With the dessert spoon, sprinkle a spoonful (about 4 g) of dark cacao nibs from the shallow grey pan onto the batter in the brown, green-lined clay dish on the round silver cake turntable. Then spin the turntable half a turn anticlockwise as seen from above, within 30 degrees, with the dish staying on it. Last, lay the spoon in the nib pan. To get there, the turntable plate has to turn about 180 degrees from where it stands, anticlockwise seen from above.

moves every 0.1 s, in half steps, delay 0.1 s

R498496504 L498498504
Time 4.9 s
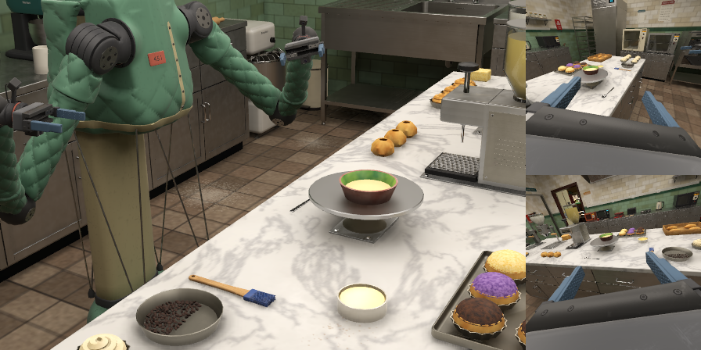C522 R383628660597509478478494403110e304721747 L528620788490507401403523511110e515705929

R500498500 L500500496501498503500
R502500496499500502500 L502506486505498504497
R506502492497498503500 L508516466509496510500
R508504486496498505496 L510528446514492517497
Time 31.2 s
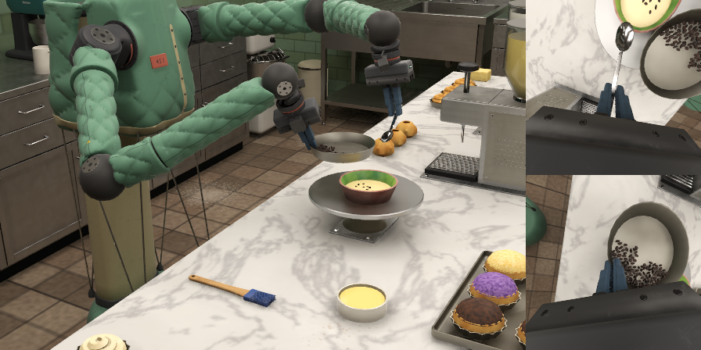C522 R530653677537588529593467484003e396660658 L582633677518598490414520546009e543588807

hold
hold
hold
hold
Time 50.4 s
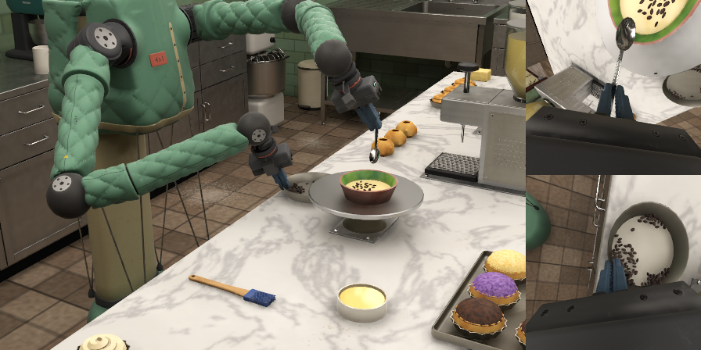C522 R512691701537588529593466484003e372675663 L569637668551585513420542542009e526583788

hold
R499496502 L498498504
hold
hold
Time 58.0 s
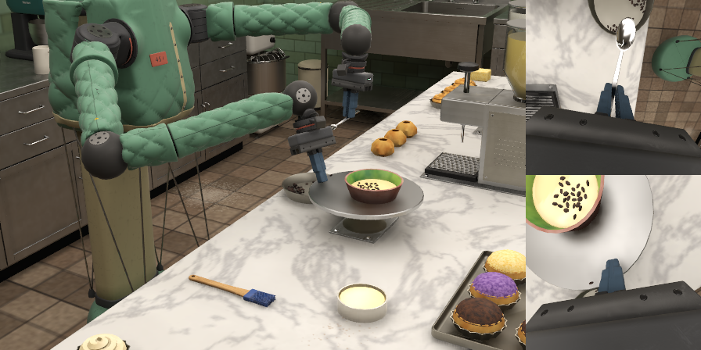C522 R534671657525590465419500442000e400645654 L559652737491599491426499567009e567601869

R487502414499470502500
R499502410500470500500
R515502415500470500500
R527502416500468500500
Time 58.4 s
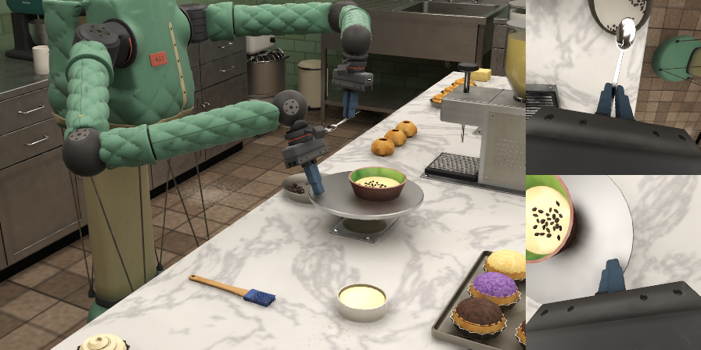C522 R533671636533590473436500423000e389641650 L559652737491599492426499567009e567602869

R541502424499468502500
R553502427499468502500
R565502439500470500500
R573502451500470500500
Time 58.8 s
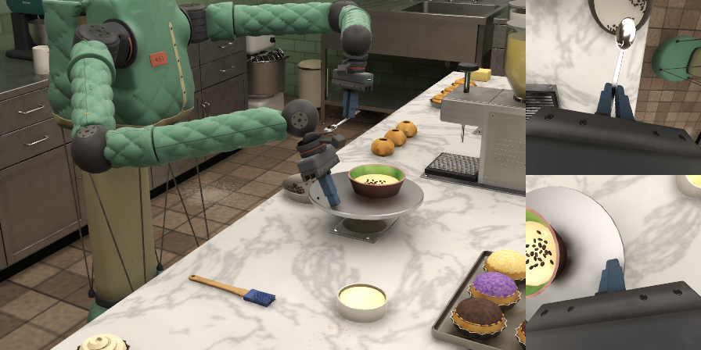C522 R543671621538591481455500411000e398640652 L559652737491599492426499567009e567601869

R583502464498468499500
R588502477498468499500
R592502494499470502500
R591502506499470502500
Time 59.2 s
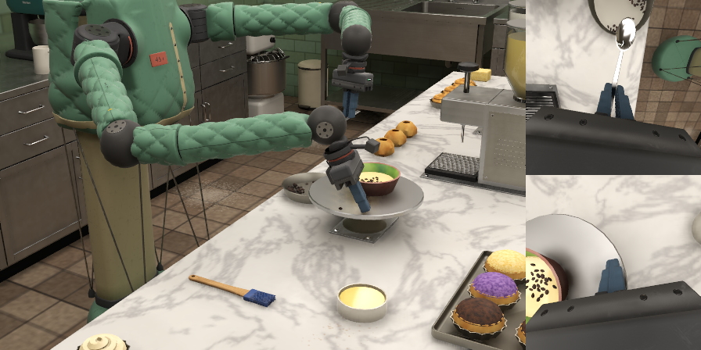C522 R561671615541591490475500403000e417637657 L559652737491599492426499567009e567601869

R584502518498472499500
R566502524498476499500
R545502521500484500500
R528502516500490500500 L497496501
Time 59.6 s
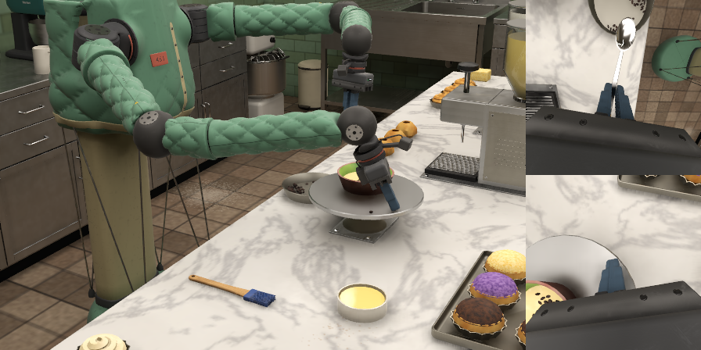C522 R575671618542591496492500400000e430635662 L559652737491599492426499567009e567601869

R511502509
hold
R499492502
R499482502
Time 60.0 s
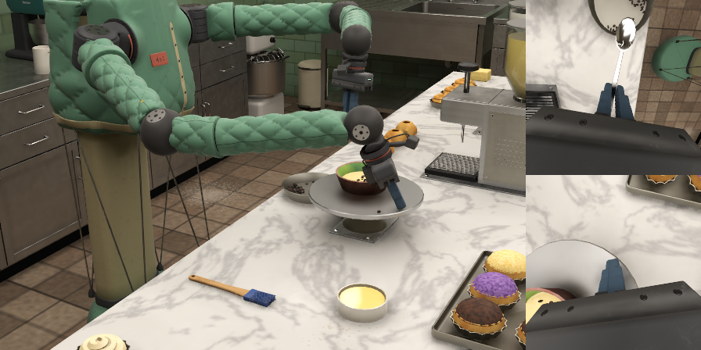C522 R577671619542591498495500400000e435634664 L559652737491599492426499567009e567601869

R500460504
R498444506 L499496506
R496448505
R498466506
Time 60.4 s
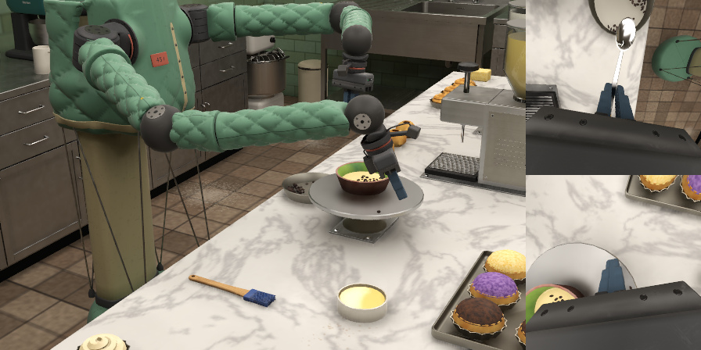C522 R577662619542591497494500400000e434630663 L559652737491599491426499567009e567601869

R500482504
hold
L499498502
hold
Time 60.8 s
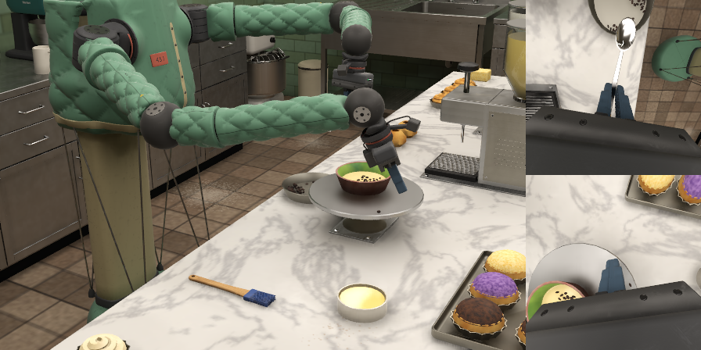C522 R577661619542591498494500400000e435629664 L559653737491599492426499567009e567601869

R496494505
R491490511498496499500
R482486521496490498510
R466480538494480498506
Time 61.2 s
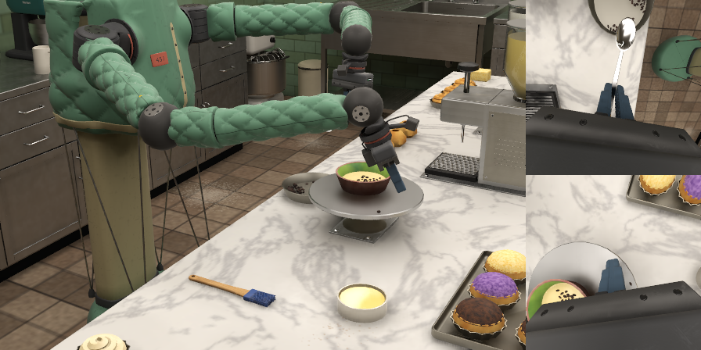C522 R576660621543590498498499400004e432630662 L559652737491599491426499567009e567601869

R452472551494472498504
R443470563493468497500
R438472569493464497507 L499496502
R437478571492462494500
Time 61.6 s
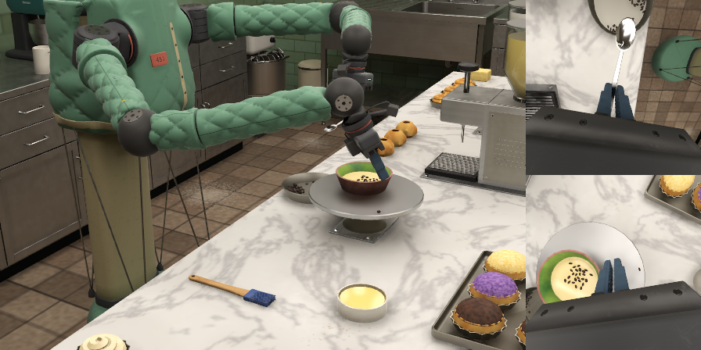C522 R566656631544590501516494402009e422632658 L559652737491599492426499567009e567601869

R438484569492462494503
R438492569493460497500
R439496567493460497500 L499498502
R439500567493462497500 L495502496
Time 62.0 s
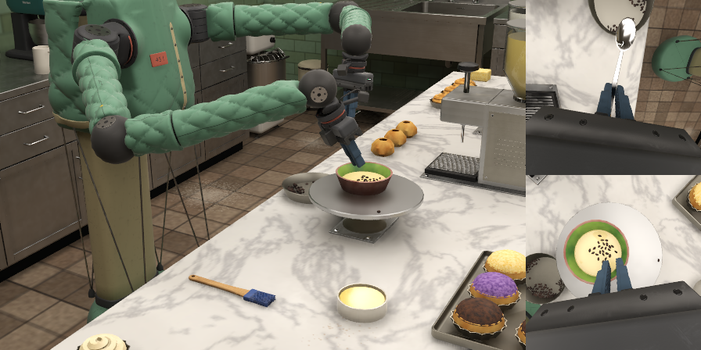C522 R552653647546588509545486412012e404635652 L559652737491599491426499567009e567601869

R438498569491462496505 L487508486
R440498568491462496500 L474516469
R439498567491462496503 L463526454
R439500567493462497500 L454534439498500499500e487520423
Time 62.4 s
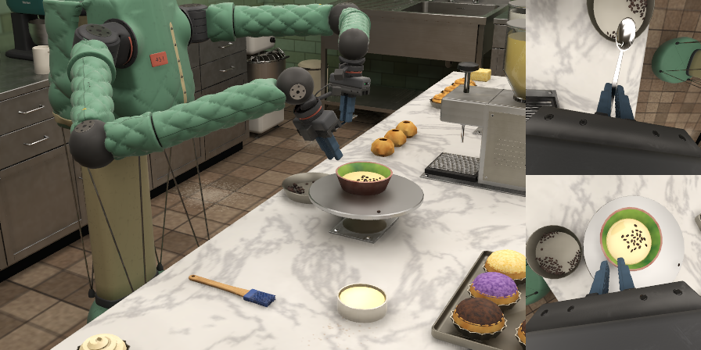C522 R539654660545588515566478428020e392636650 L555656730491599492426499567009e566603862

R438500569493460497503 L451540431e484524419
R439500567491462496500 L451544431e484530415
R438504569491462496500 L451548436497498501500e479538417
R434518572491462496500 L455550442e478536423
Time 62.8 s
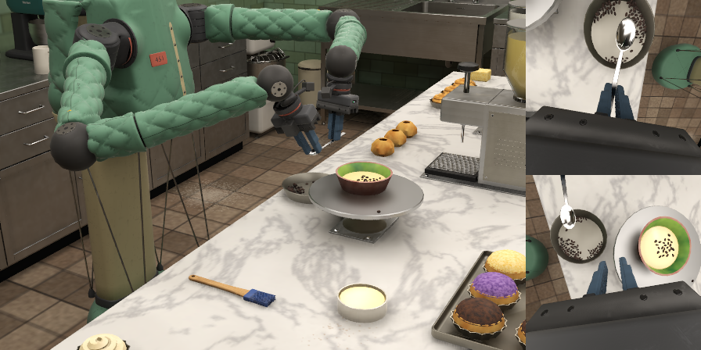C522 R527655674543588522582472451023e381637648 L544666715491599491426500567009e563607847

R434532572493464497503 L466544453
R435554570494466498500 L477530468
R439566565494470498500 L486518483
R447570558494476498500 L493508495
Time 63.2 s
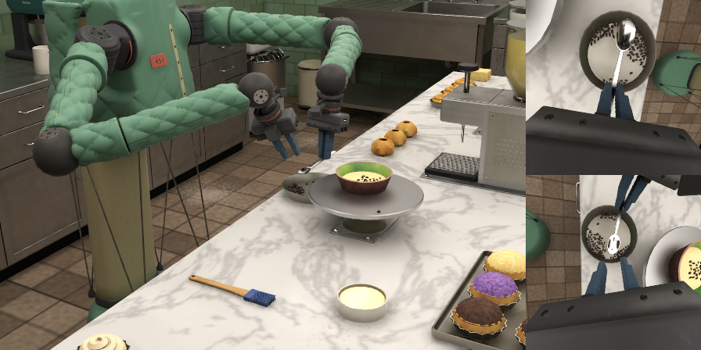C522 R515664686539588527590468471026e373640648 L539673708491599490425500567009e561611840

R455562548494482498500e473516508
R466548538496486498500
R479528524498490499500
R491514511
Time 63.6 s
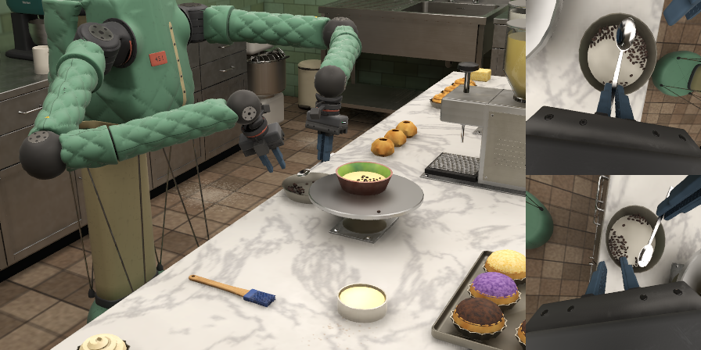C522 R506676695537588529593466485026e364643650 L539674707491599490425500567009e561611839

hold
hold
R498496504
hold
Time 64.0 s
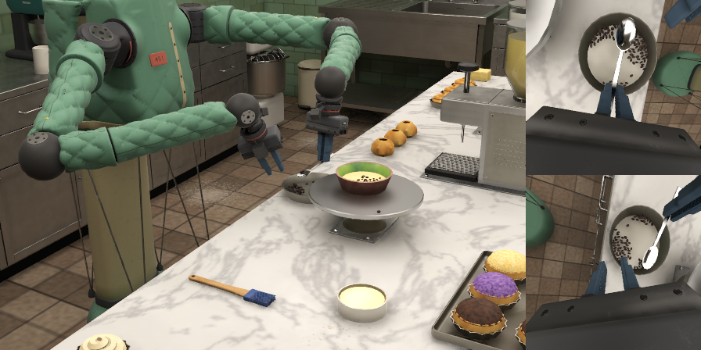C522 R506677695537588529593466485026e364643650 L539674707491599490425500567009e561611839

hold
hold
hold
L498496504
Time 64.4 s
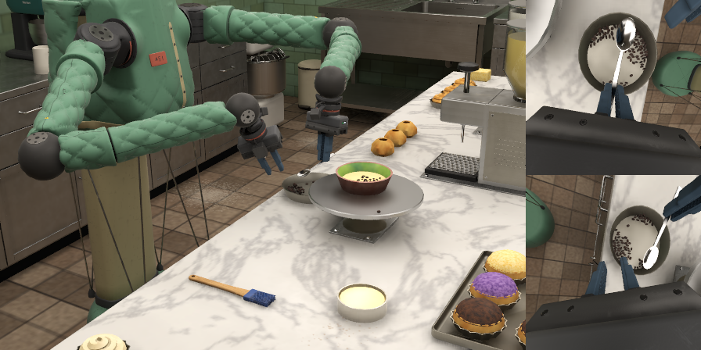C522 R506677696537588529593466485026e364643650 L539674707491599490425500567009e561611839

hold
hold
hold
R504508506 L499508502
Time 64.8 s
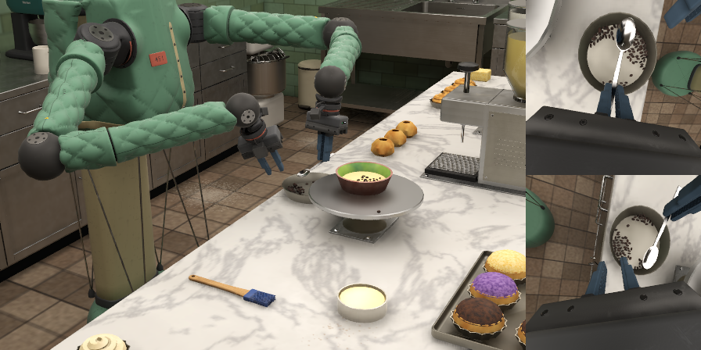C522 R506677696537588529593466485026e364643650 L539674707491599490425500567009e561611839

R511522511499500502500 L499522502503502499500
R516536518 L499540502503502497500
R518542519 L501548503503500497500
R516540518500502500500 L500544504
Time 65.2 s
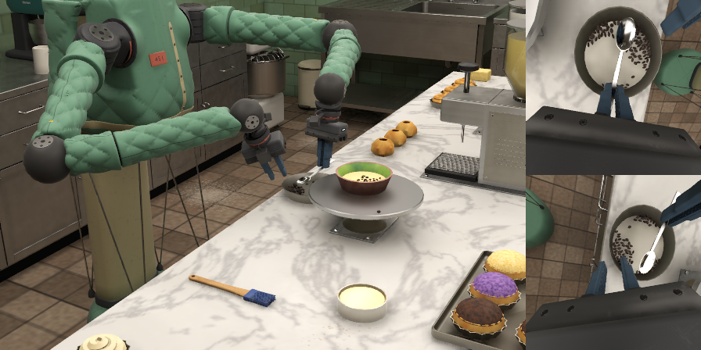C522 R508683698536589529593467485026e366645650 L539681707492599492426500567009e560613838

R515532515 L498528504501500498500
R512526514 L498518504
R508520512 L498512504
R503510508
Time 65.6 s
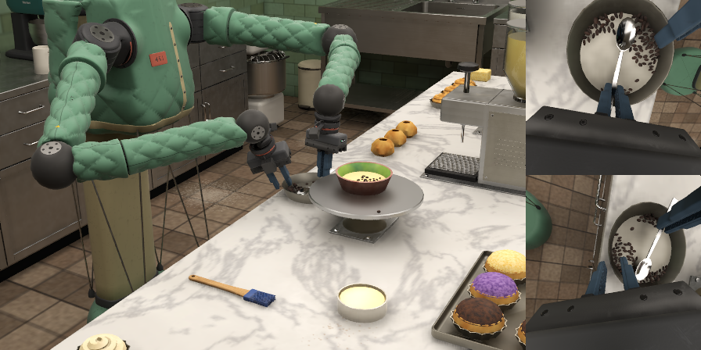C522 R511690700536589529593467484026e370650651 L539687707493600493426500567009e559616837

hold
L499496502
R499496502500500500475 L499496502500500500516
hold
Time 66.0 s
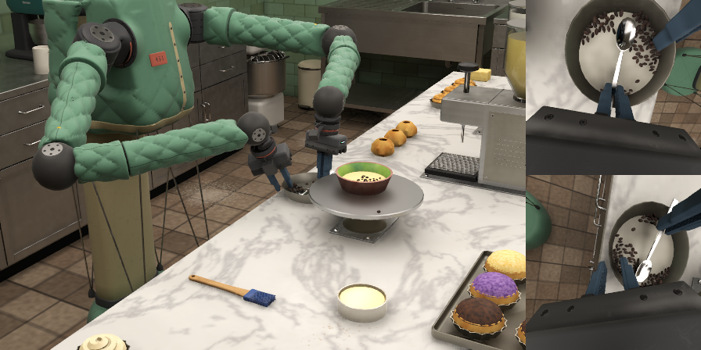C522 R512691701536589529593467484026e370651652 L539688707493600493426500567009e559617837

hold
hold
hold
hold
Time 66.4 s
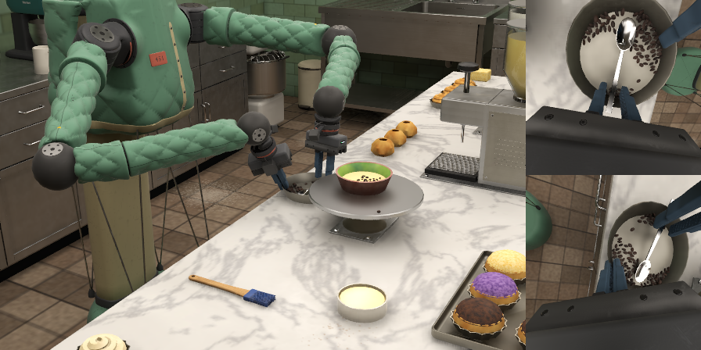C522 R512691700536589529593467484003e370651652 L539688707493600493426500567025e559617837

hold
hold
hold
hold
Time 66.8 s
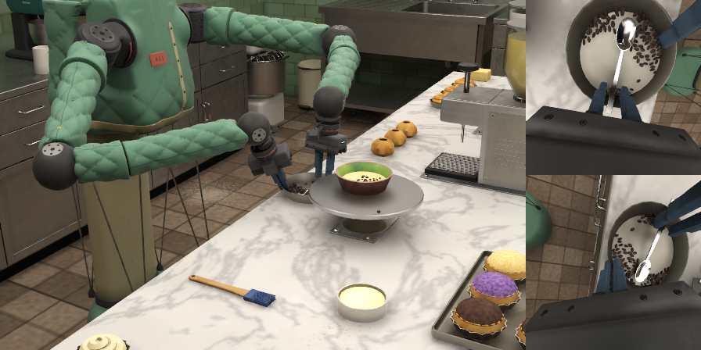C522 R512691700536589529593467484003e370651652 L539688707493600493426500567025e559617837

hold
hold
hold
hold
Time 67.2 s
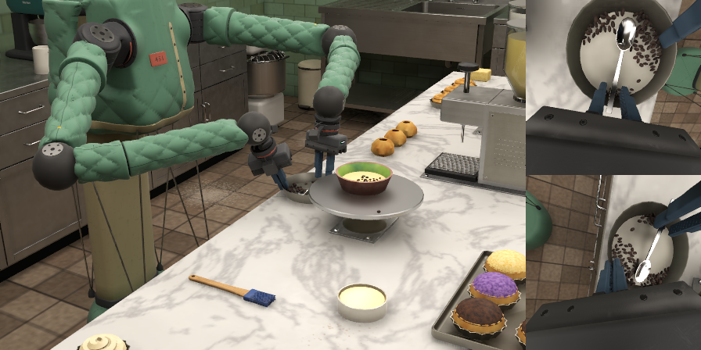C522 R512691700536589529593467484003e370651652 L539688707493600493426500567025e559617837

hold
hold
hold
hold
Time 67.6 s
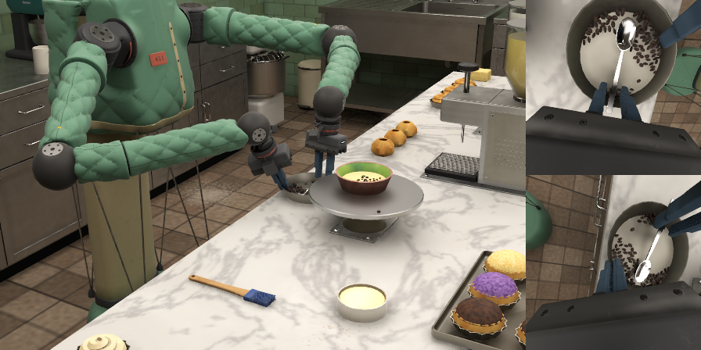C522 R512691700536589529593467484003e370651652 L539688707493600493426500567025e559617837

hold
hold
hold
hold
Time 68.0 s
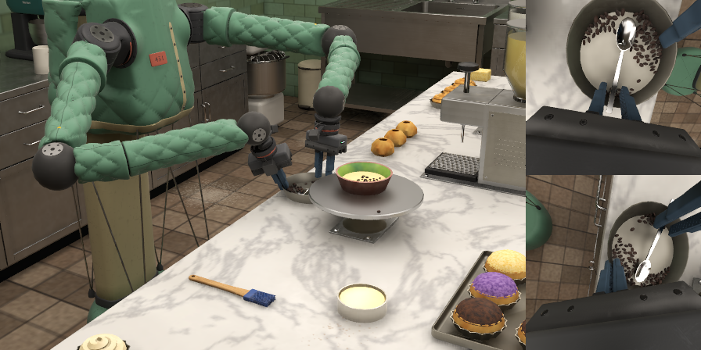C522 R512691700536589529593467484003e370651652 L539688707493600493426500567025e559617837

hold
hold
hold
hold
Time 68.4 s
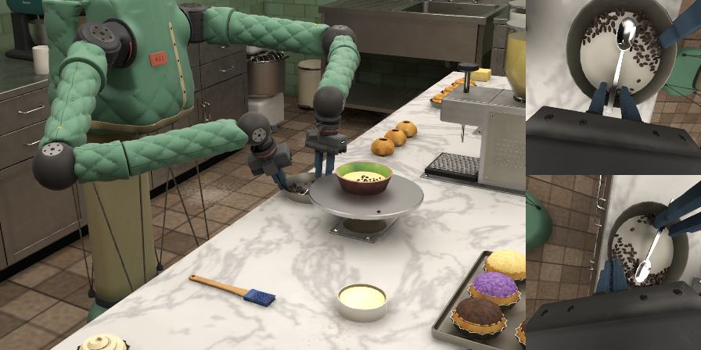C522 R512691700536589529593467484003e370651652 L539688707493600493426500567025e559617837

hold
hold
L500486504
L500472504
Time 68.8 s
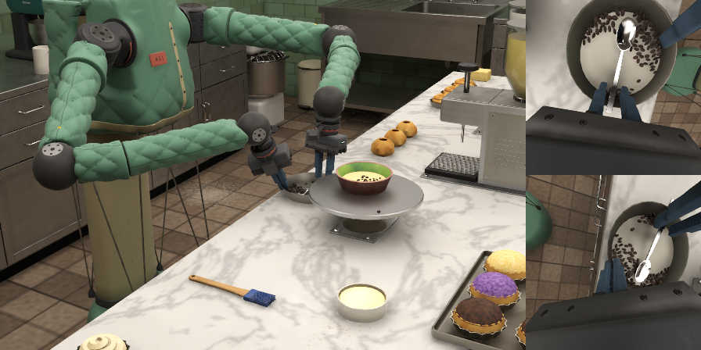C522 R512691700536589529593467484003e370651652 L539688707493600493426500567025e559617837

L501450509
L497430516500500500506
R497488503 L488418532
R490476502 L476418551500500500514
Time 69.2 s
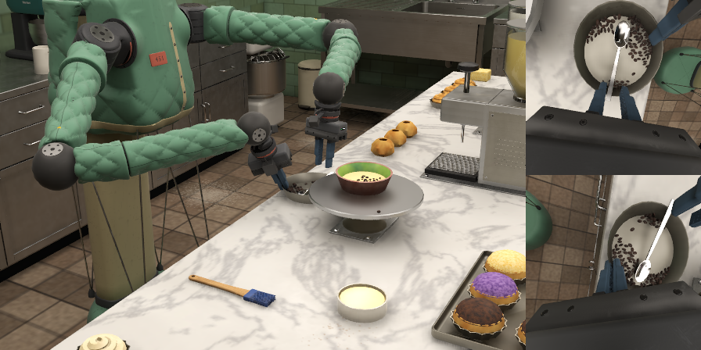C522 R511691700536589529593468484003e370650652 L538674711493600493426500567031e561610840

R477456497 L464426565
R462444488499504497500 L458434573500500500508
R441444466499512497500 L454440576
R424454444501518498500 L452442577502500501506
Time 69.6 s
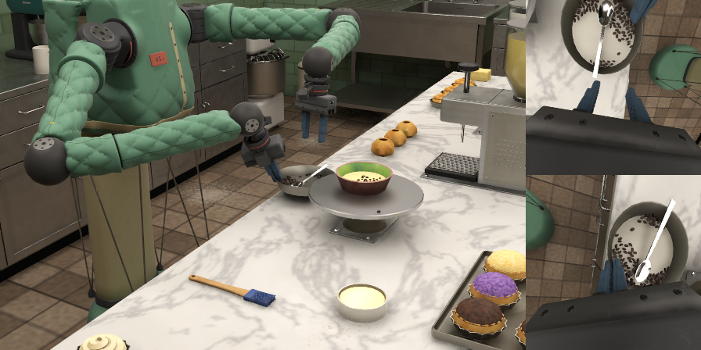C522 R504682697537589527593467481003e362644650 L530661725494600493426500567047e564603852

R421470425501520498500 L455446570
R427482417500520500500 L463456560
R441488405498520499500 L475468544
R454492400499520497500 L486480527
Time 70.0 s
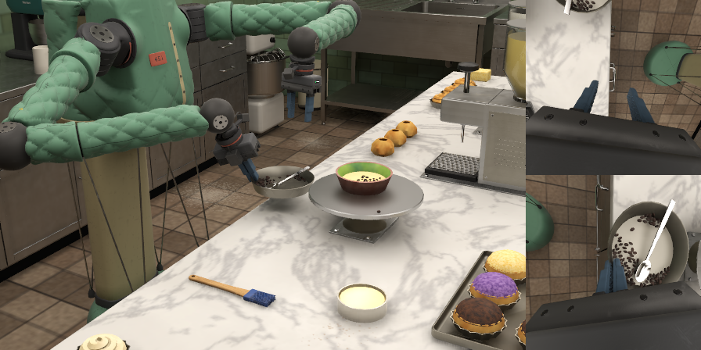C522 R488678679540589521589468468003e341634650 L522651737494600493426500567053e566598861

R461494394499520497500e452466506 L494490515499500502500
R465492389499518497500e461470505 L497496507499500502503
R470492392498516499500e474484504
R470494392498518499500e483488504
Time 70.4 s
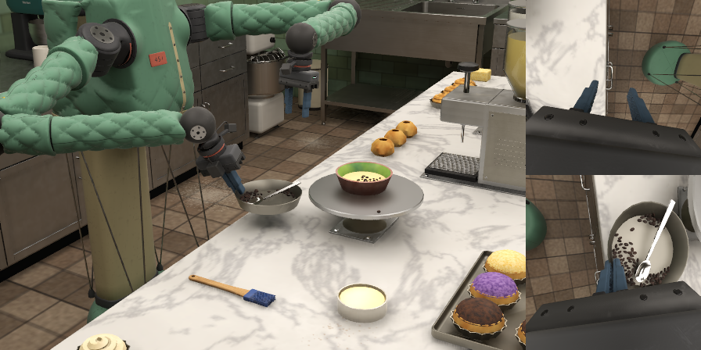C522 R481677656543589516584468456003e331627652 L522650738493599493426500567056e566598863

R467494390498518499500e483488504
R465494394499514497500e483490504
R464494396499514497500e490494502
R461494394498514499500e493494501
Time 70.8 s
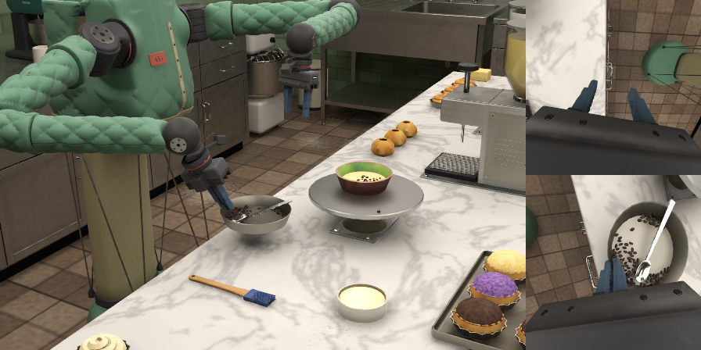C522 R475678635544589512579468448003e326624653 L522651738493599493426499567056e566598863

R460494396498512499500
R458494395499512497500
R457494397497512497500
R455494396496510498500
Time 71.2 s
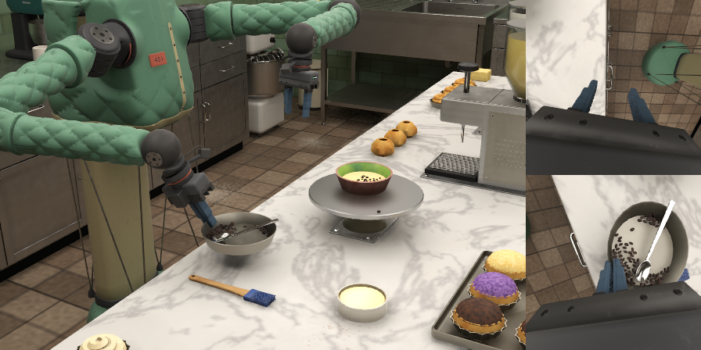C522 R466677613545589508574468440003e323621654 L522651738493599493426499567056e566598863

R453494395498510499500
R455494396498512499500
R457494397498512499500
R456494394498512499500
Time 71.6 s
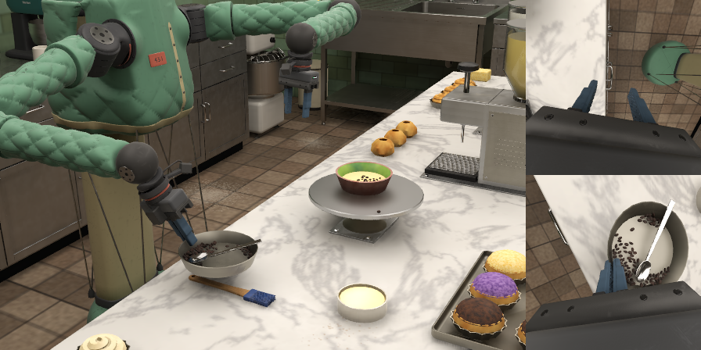C522 R457678590546589504569468435003e322621654 L522651738493599493426499567056e566598863

R456494394498510499500
R455496396496510498500
R457504401496510498500
R463516414496510498500
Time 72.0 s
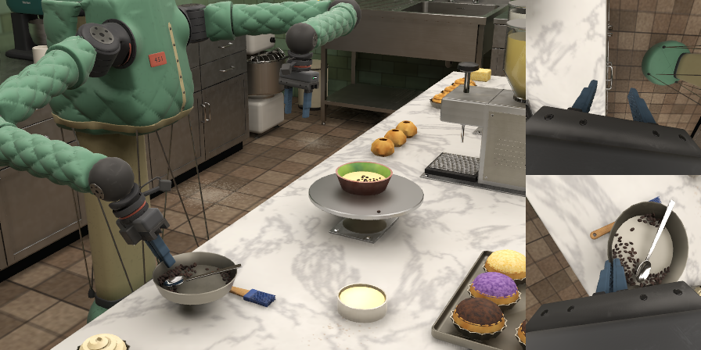C522 R447679565546589500563468430003e328624652 L522651738493599493426499567056e566598863

R474536443
R486550472
R494542493498502499500
R496526498
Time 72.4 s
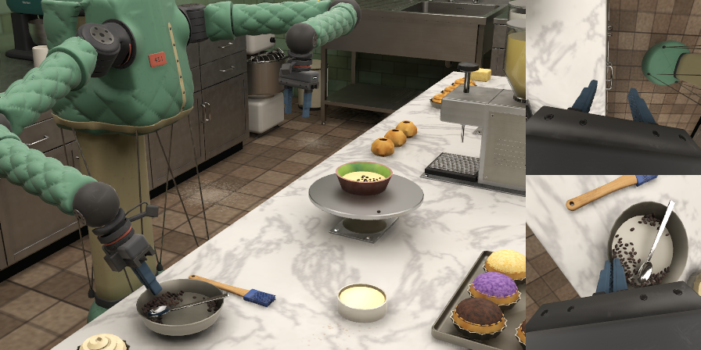C522 R443687556546589499561467428003e332628652 L522651738493599493426499567056e566598863

R498514504
R500512504498498499522e526514496
hold
hold
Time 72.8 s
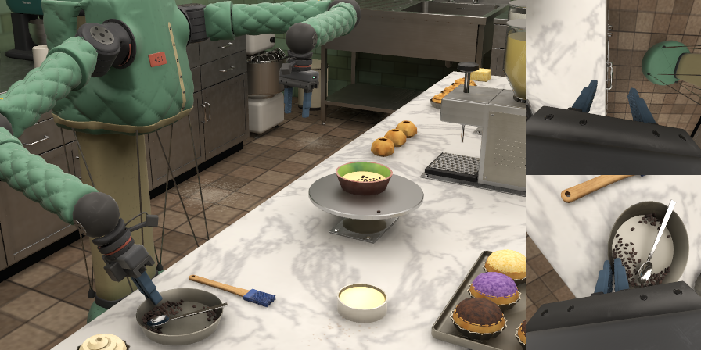C522 R443691556546589498561467428017e332629652 L522650738493599493426499567056e566598863

hold
hold
hold
hold
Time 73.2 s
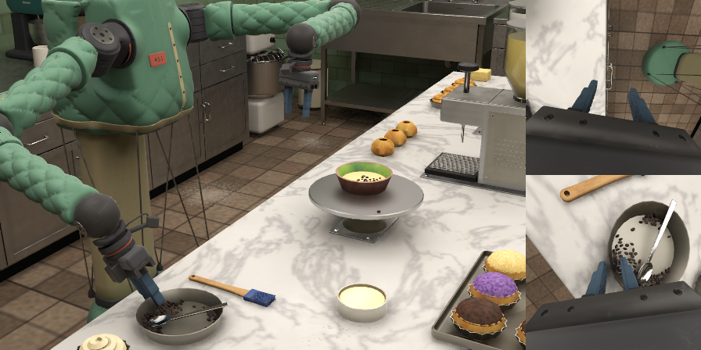C522 R443692556546589498561467428025e332629652 L522651738493599493426499567056e566598863

hold
hold
hold
hold
